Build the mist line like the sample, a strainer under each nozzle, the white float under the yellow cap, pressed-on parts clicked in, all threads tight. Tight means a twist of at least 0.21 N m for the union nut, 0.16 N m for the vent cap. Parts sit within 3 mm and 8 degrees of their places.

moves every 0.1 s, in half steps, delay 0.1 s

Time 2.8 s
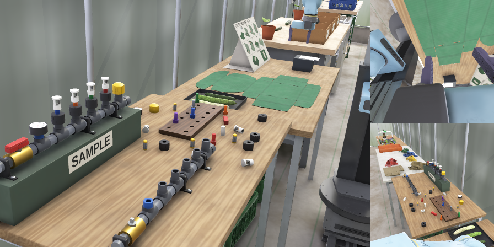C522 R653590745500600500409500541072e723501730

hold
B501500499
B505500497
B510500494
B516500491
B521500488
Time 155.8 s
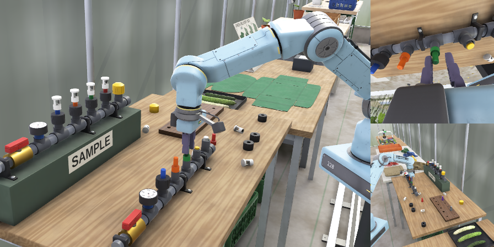C522 R507619495500600500542500591024e584543505

R514438542
R529466581
R538494609
R543510616
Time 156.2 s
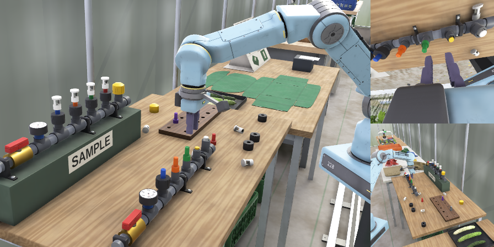C522 R510608505500600500542500591024e589534510

R542516614
R540516613
R540518613
R540522613
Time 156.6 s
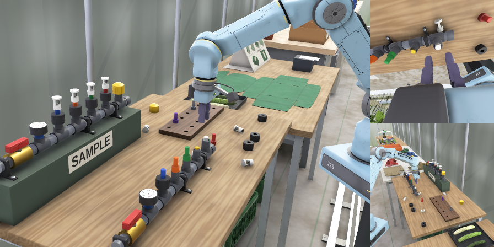C522 R520611530500600500542500591024e593524521

R538530607500498500500
R536546601
R529560579
R518564549
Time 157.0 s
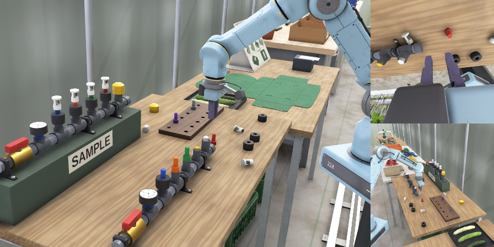C522 R529618553500600499541501591024e593521533

R509558524
R504540508502500500500
R502522502
hold
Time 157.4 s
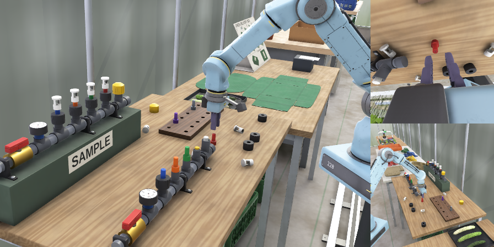C522 R532631560500600500541500591024e588526536

hold
hold
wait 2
R498508500
R498516498
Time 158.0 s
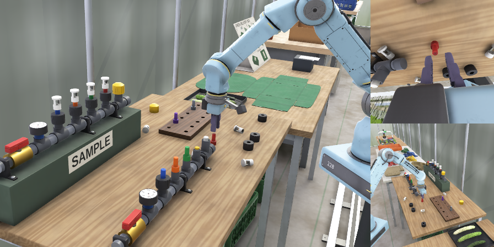C522 R531632560500600500541500591024e588526536

R500526498
R500532498
R500528500
R502518502
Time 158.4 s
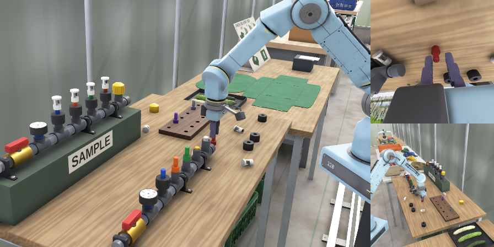C522 R531638560500600500541500591024e585529537

R502508502
hold
hold
hold
R500500500500502500486
